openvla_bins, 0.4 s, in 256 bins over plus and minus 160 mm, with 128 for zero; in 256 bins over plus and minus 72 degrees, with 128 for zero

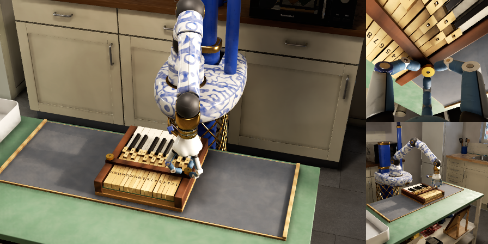R 13 160 1774, 0 83 55, 99 -6 9, 32, tips 0 -24 133, 21 12 132, -21 12 132. Base. Camera 1197, 1 -83 -55

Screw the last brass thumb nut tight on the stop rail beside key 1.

128 128 128 128 91 104 37 128 132 128 125 126 128 131 126 129 128 128 128
